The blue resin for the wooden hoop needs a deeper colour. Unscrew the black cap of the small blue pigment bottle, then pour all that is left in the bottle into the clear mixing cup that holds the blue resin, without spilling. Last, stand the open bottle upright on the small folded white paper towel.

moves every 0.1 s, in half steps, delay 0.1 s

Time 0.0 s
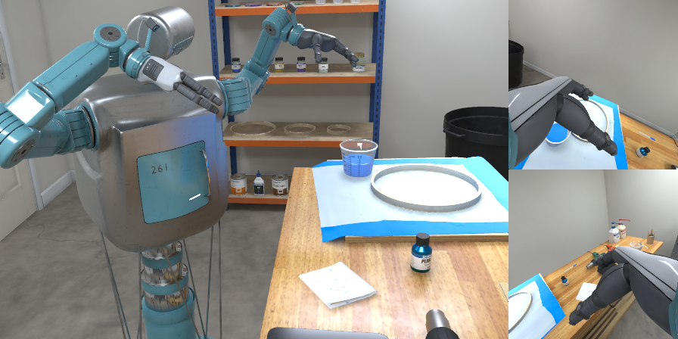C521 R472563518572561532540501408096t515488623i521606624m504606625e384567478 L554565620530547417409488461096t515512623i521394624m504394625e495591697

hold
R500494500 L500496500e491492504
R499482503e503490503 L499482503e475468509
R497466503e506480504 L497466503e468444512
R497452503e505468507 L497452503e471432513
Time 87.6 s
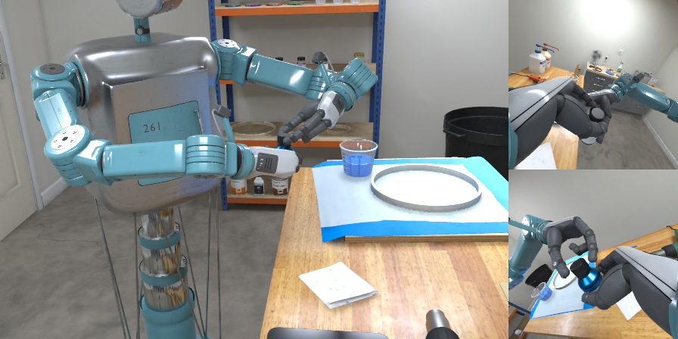C521 R512593501523536591595512471017t510522624i518560625m506546561e411582489 L512579499414548486485502599022t516479624i515428625m506456575e544580599

Li500504500
R500500500500502500500 Lt500497500i500504500
R500498500500508500500 L498500501500492500500t500497500i500504500
R500500500498516501500 L499500503500482500500t500497500i500504500
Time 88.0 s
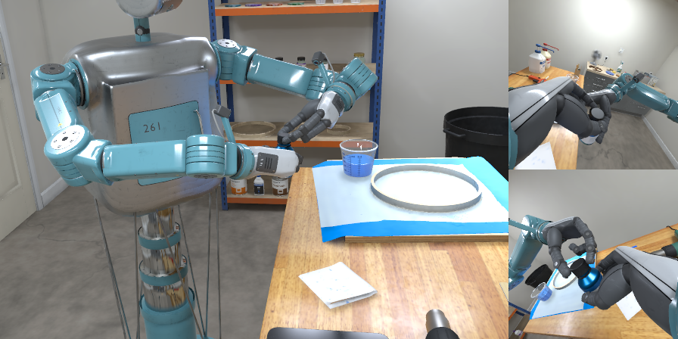C521 R512593501523536590595512471017t510522624i518560625m506546561e410582489 L512579499414548486485502599017t515476624i515432625m506456575e544580599

R499500498498526501500 L500500504500472500500t500497500i500504500
R497500499497534499500 L499500507500464500500t500496500i500499500
R497500499499538498500 L499500507501462502500t501495499i501506498m500500499
R497498499499538498500 L497498508501462502500t501489497i502513496m500500497
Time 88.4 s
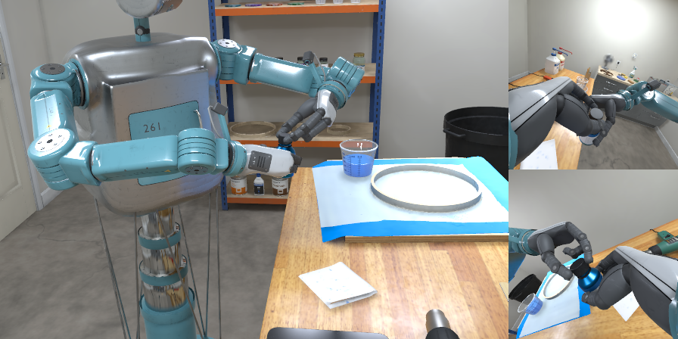C521 R513593501539537584588512454017t510522624i518560625m506546561e402582486 L512579499418549470466502594013t515473624i515434626m506456575e547579606

R497500499499536498500 L498498505501466502500t502485496i503520494
R497500499499532498500 L498498505501470502500t502485496m500500497
R497502499500528500500t509551475i509449461e481466491 L497498503501470502500t502485496m500500497
R498502501502526499500 L500498504501470502500m500500497
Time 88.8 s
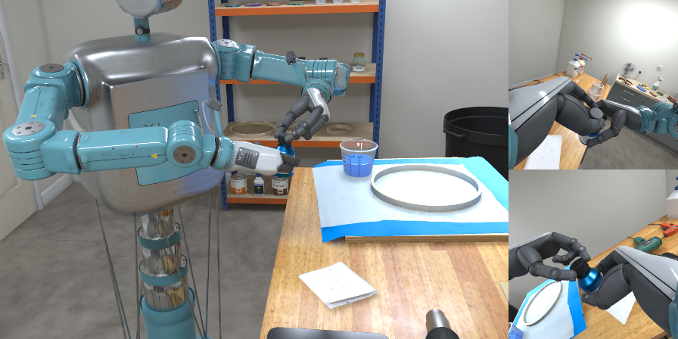C521 R513593500559538571574510433017t510522623i518560625m506546561e394574482 L512579500427548451444501583011t515471624i516436625m506456572e549576613

R497502499502528499500e492552508 L499498503501472502500m500500497
R499500498500532500500 L497498503501470502500m500500497
R498500496499536498500 L497498503501464502500
R498500496499538498500 L495498504501460502500m500500497
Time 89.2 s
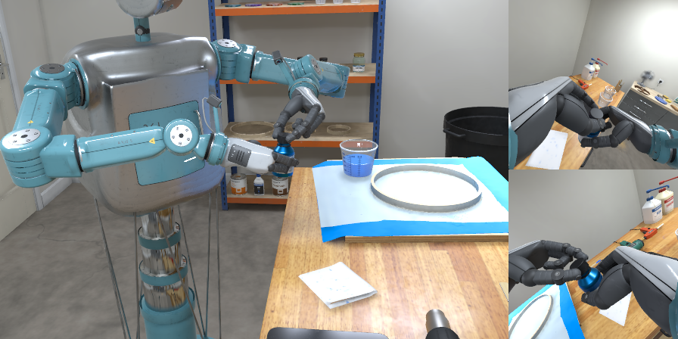C521 R513593500572538558559510420017t511521624i517560625m506546561e392581483 L511579500439548437428499569011t515471624i516436625m507456568e549578613

R498500496499540498500 L495498504500460500500
R498500496501536497500 L497498503500466500500m500500497
R498500496501528497500 L497498503500472500500e491500471
R501500497500518500500 L499498503500482500500
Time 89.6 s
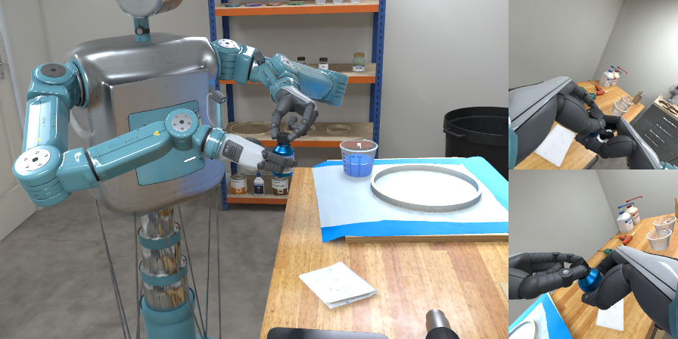C521 R513593499586537536535508407017t510521624i518560625m506546561e395592487 L511579500458547423412499547011t515471624i516436625m507456565e547581606

R501500497500508500500 Lt502484495m500499498
hold
hold
R499502498 Lt501488497i501514496
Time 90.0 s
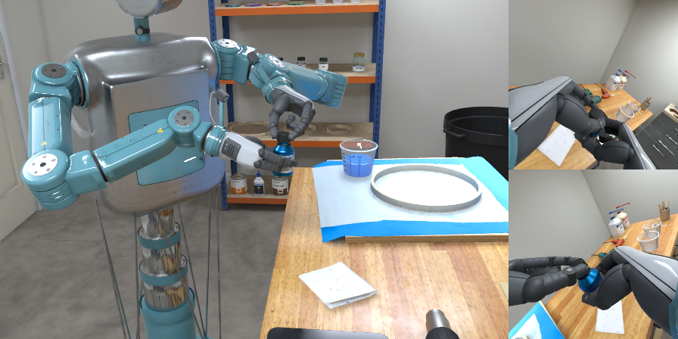C521 R513592499589536528528507404017t510521623i518560625m506546560e397594489 L511579500464547419408499540011t515471624i516436625m507455563e546581604

Lt500496499i500505499
Lt500501500i500499500m500500501
Lt500501500i501499500
Lt500502500i501499500
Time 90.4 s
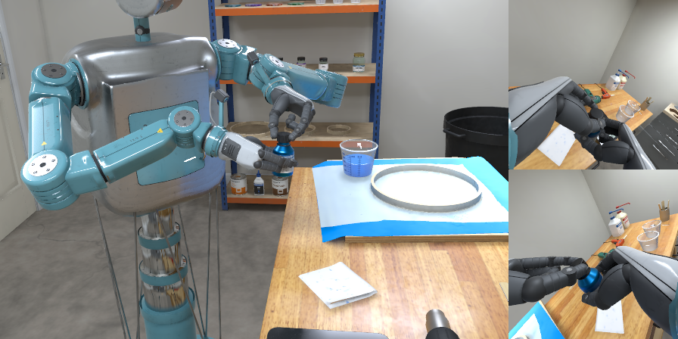C521 R513592499589537528528507404017t510521623i518560625m506546560e397594489 L511579500464547419408499540013t515472624i516434626m507455562e546581604

Lt500502500i500499500
Lt500506500i500495499m500501502
Lt500508500i499491499m500501505
Lm500502507
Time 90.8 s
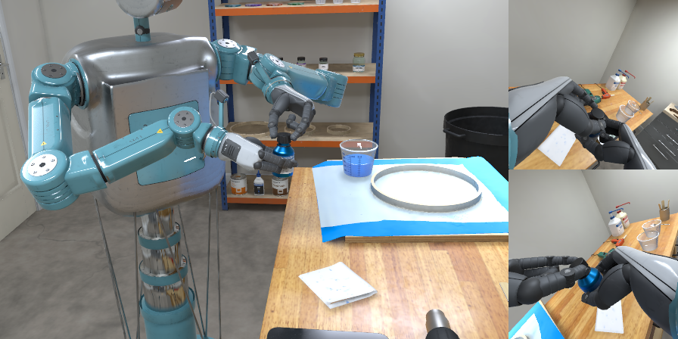C521 R513593498589537529528508404017t511521624i517560625m506546560e397594489 L511579500464547419408499540017t515475624i516431626m507455564e546581604

Li499496500m500501507
Lm500500506
R501500502500496500500t510551475i510449462 L502500499503504501500
R503500501501490502500 L502500499503510501500
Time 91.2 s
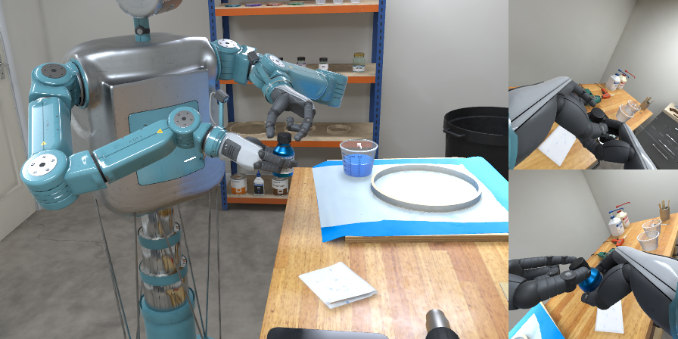C521 R513593498589537529528508404017t511521624i517560625m506546560e397594489 L511579500464547420408499540026t515481624i515424625m507457572e546581604

R502502499502478504500 L504500498502520499500m500500501
R502502499502470504500 L506502499502530499500
R502500499502466504500 L506500499502536499500
R502500499502464505500e487446480 L506500499500536500500
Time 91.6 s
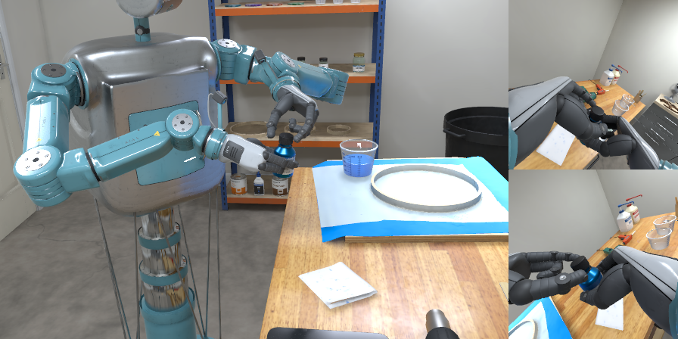C521 R513593499583538541541509409016t514522624i517560625m506546560e394590487 L512579500454549426415498552026t515481624i515424625m507457574e548580608

R500500500502464505500 L506500499500536500500
R500500500502466504500t505550475 L507500497502534499500
R502500499503466503500 L507500495502534499500
R503500497502466505500e514476498 L507500495499534498500
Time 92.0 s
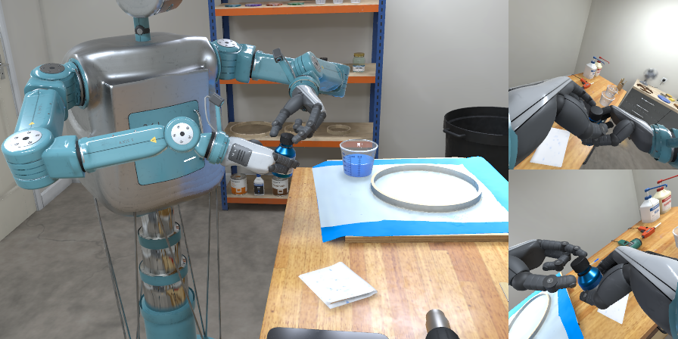C521 R513593500568539562563512423016t514522624i517560625m506546560e393579483 L512579501436550441431497573026t515481624i515424625m507457574e549576613

R503500497502466505500 L505502496499536498500
R502502504504464505500 L505500496499536498500
R502498504503464503500 L505500496497536499500
R502500504503464503500t504550475i510448461 L503502497498536501500
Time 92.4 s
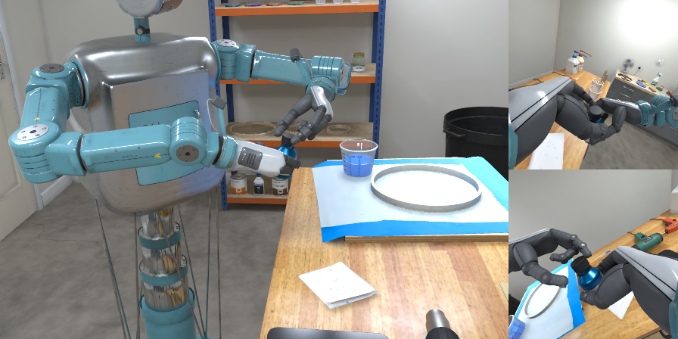C521 R513593500550540577579516441016t514522624i517560625m506546560e397578484 L513579500424550459452498588026t515481624i515424625m507457574e549575611

R502500504503466503500 L503500497496534502500
R501500502503466503500 L500500496496534502500
R503500501502472504500 L500502496496528502500
R501500502501480502500 L501502497498520501500
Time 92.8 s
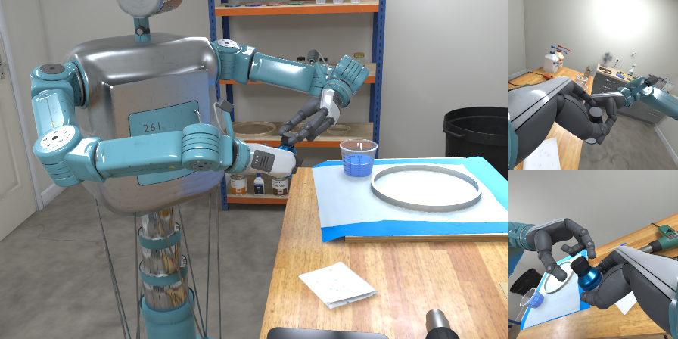C521 R512593501528538588591519463016t513522624i517560625m506546560e408581488 L513579500415549478475500597026t515481624i515424625m507457574e546579603

R501500502501490502500 L500500500497510499500
Le501494497
R500498500500500500500 L498500501500500500500
hold
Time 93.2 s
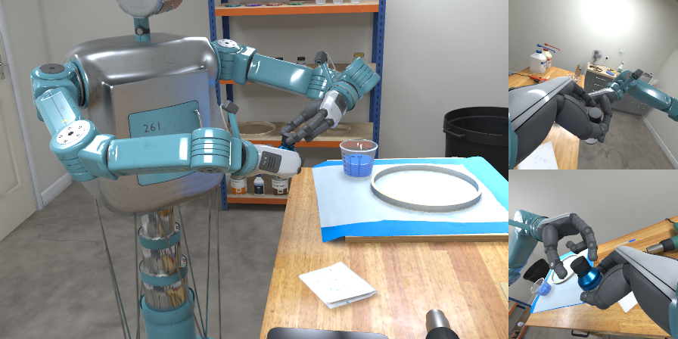C521 R512593501519538591594521472016t513522624i517560625m506546560e413580490 L513579500414548486485502599026t515481624i515424625m507457574e545579599

Lt500498500i500503500
Rt504550476 L502502499t500496500i500505500
L503502497
L502502495t500496500i500505500
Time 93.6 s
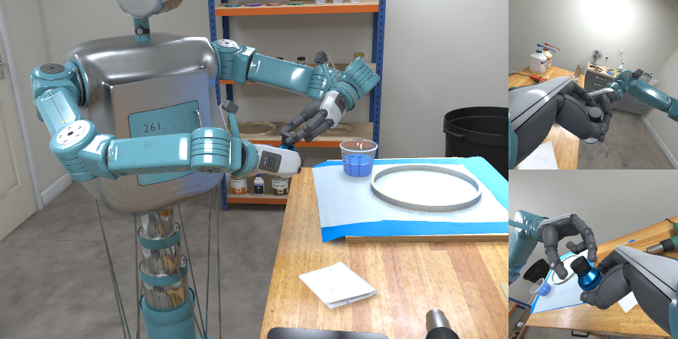C521 R512593501519538591594521472016t513522624i517560625m506546560e413580490 L514579500414548486484501599024t515480624i515427625m507457574e545579600

L503500497t500497500i500505500
Lt500497500i500505500
L500500500t500497500i500505500
Lt500497500i500505500
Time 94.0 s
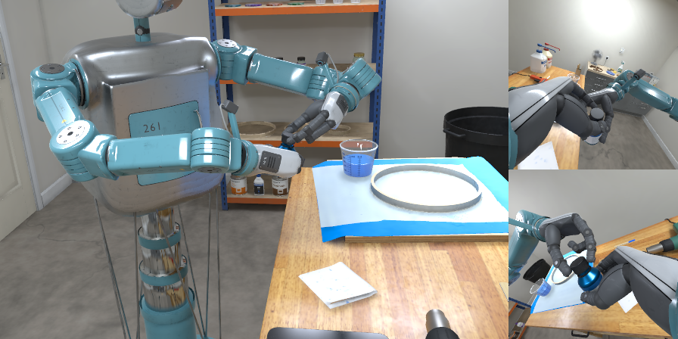C521 R512593501519538591594521472016t513522624i517560625m506546560e413580490 L514579499414548486484501599017t515476624i515432625m507457574e545579599

Lt500497500i500505500
R500500500498508501500 L500500500502494499500t500501500i500501500
R500500500497516499500 L499500503502484499500t500494499i501507498m500500499
R497500499496526500500e451498478 L498500505504472500500t501487497i502513496m500500497
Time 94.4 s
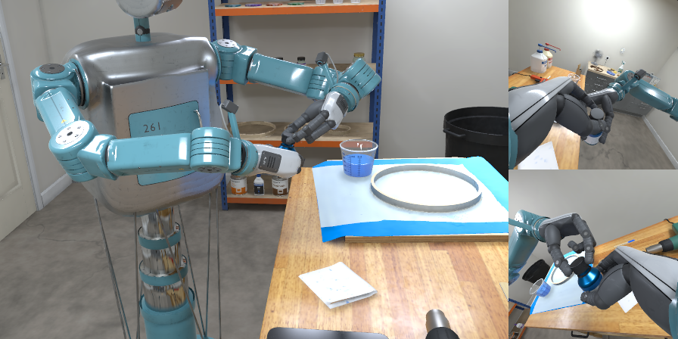C521 R513593501521538590593521470016t512522624i517560625m506546560e412580489 L514579499414548485483501599014t515475624i515435626m507457574e545579599

R497500499494534501500 L498500505506464499500t502482495i503517494
R497500499494538501500 L498498505506462499500m500500497
R497500499496538500500 L499498507506462499500t502483495i503518494m500500497
R497500499496538500500 L499498507505462502500m500500497
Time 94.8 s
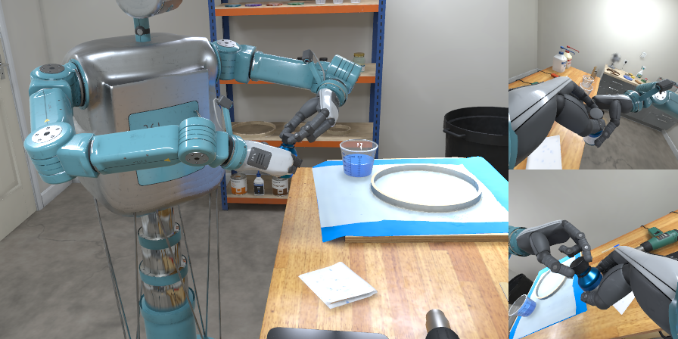C521 R513593501537541583586519452016t512522624i517560625m506546560e401578485 L514580499419550469463498593011t515472624i516437625m507457571e548575608

R497500497496538500500 L498498505505462502500t502484496m500500497
R497500499496538500500 L495498504507462501500m500500497
R497500499496536500500 L497496503506462499500
R499500498496538500500 L497496503506460499500m500500497
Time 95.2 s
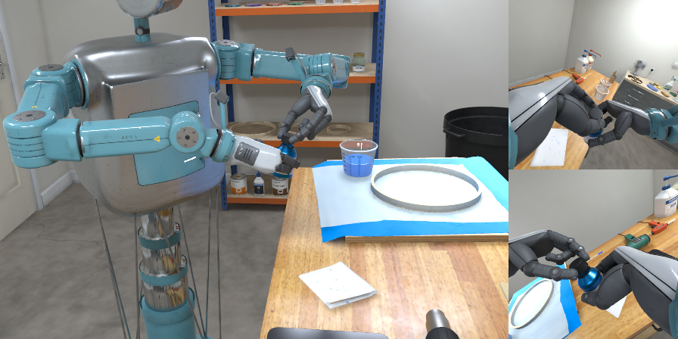C521 R513594500561545566567516427016t511522623i517560625m506546560e395569482 L513580500432552449437493577010t515472624i516437625m507457567e550571612

R499500498496540500500 L497496503504460500500
R499498498495540498500 L497496503504460500500e493492475
R501500497495538498500 L496496502504462500500m500499498
R501496497496532500500 L496498502504468500500
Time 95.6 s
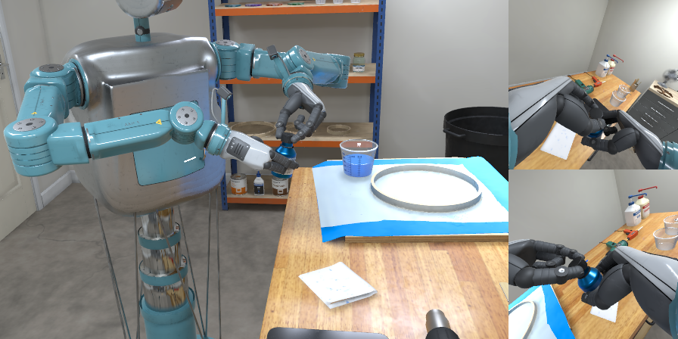C521 R513594500576547545545513411016t511522623i517560625m506546560e395575483 L513579500449554433418491556010t515472624i516437625m507457565e549570609

R499498498497524499500 L496502502504476500500
R501498497499514498500
R502500499500506500500 L498500501502496499500
hold
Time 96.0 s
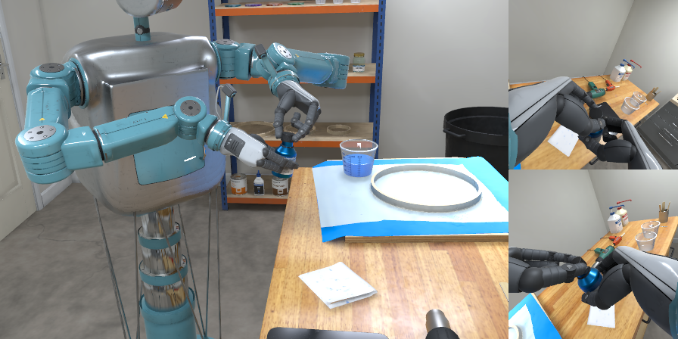C521 R514593499583547529528510405016t510522623i517560625m506546560e399578484 L513579500461556427409490540011t515472624i516437625m507456563e548569604

hold
hold
L500496500
L500492500
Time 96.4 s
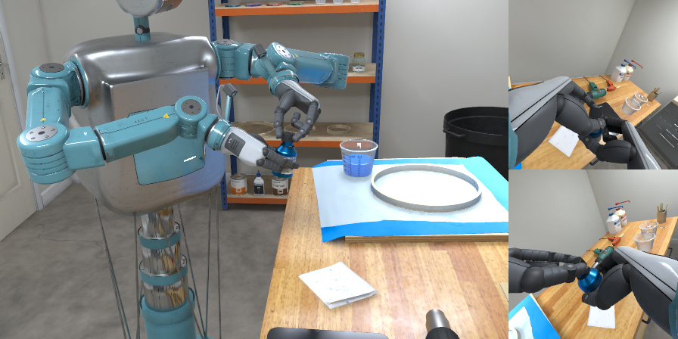C521 R514593499583547528527510404016t510522623i517560625m506546560e399578484 L513579500462556426409490539011t515472624i516437625m507456563e548569604

L500488500t503484496
L500488500
L500488500
L503488501
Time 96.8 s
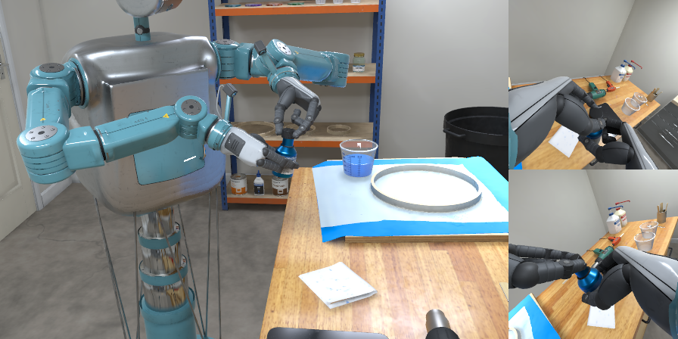C521 R514593499583547529527510404016t510522623i517560625m506546560e399578484 L514577500462556427409490540011t515472624i516437625m507456563e548568603

hold
hold
hold
L511496504
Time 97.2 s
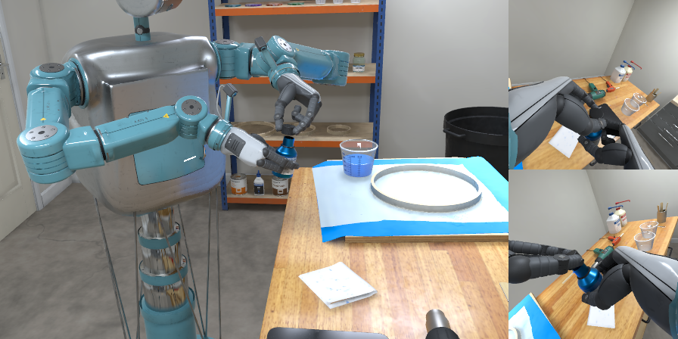C521 R514593499583547529527510404016t510522623i517560625m506546560e399578484 L514575500462556427409490540011t516472624i516437625m507456563e548567603

R500502500 L524492509
R501512502 L546492519500494500500e510490533
R501528502501500497500 L566500525500490496500e513492544
R506554508502502495500e501536508 L582516532501488493500
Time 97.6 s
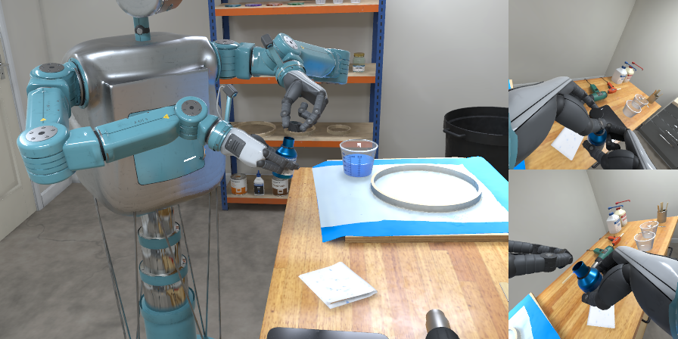C521 R514594499583547529527510404016t510522623i517560625m506546560e399579484 L519574502463556426408490538011t516472624i516437625m507456563e549566607

R512576512501502493500e505550517 L591532532502486495500
R517578519501502493500e511558524 L591548532502486495500
R521570523501504493500e517558528 L585562530501488493500
R525564526501504493500 L577574525501488493500
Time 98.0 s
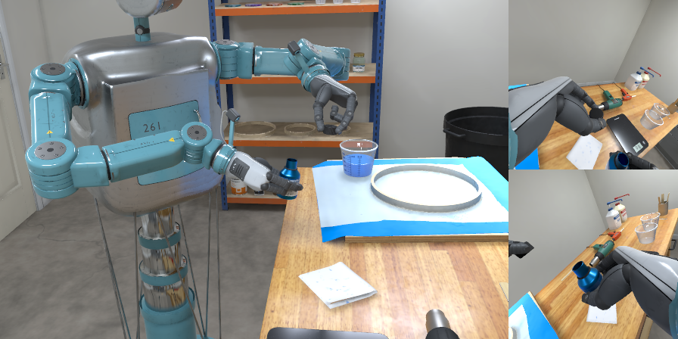C521 R516608501586543528527510404016t510522623i517560625m506546560e400589488 L538580508473558424405494529011t516472624i516437625m507456563e551568619

R527558527501502493500e522560539 L569580522500488496500
R526554528500502496500e519564544 L559588520500488496500
R526552528500502496500e518566551 L552594519500488496500
R527550527501504493500t508551475e517564554 L543598514500490496500
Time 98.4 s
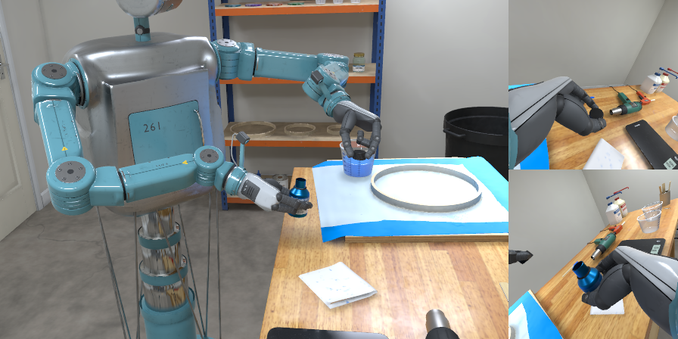C521 R522621507588539527525509404016t510522623i517560625m506546560e405601495 L553597513482560422402497521011t516472624i516437625m507456563e551575627

R527550525501504493500 L538602512500490496500
R524550524502502495500 L530606509502490495500
R521550523502502495500 L523606507502490495500
R521554522500502496500 L516608506500492496500e484546489
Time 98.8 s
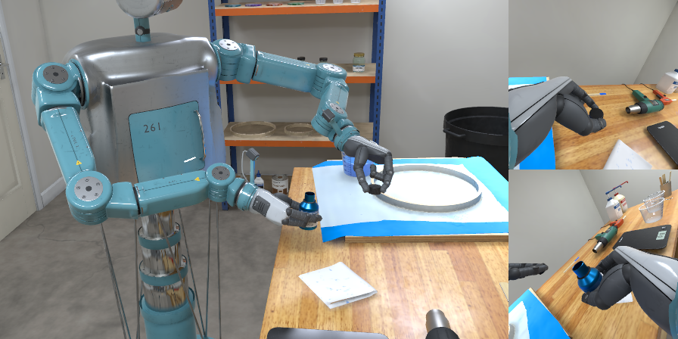C521 R527631512590535526524509403016t510522623i517560625m506546560e409612506 L562619516489561421401501514011t516472624i516437625m507456563e549584629

R518556521e513536553 L513608505499494498500
R515554515499502498500e510534552 L508602503500496500500
R511554510e507530550 L503592503
R507548506e504524544 L503574501
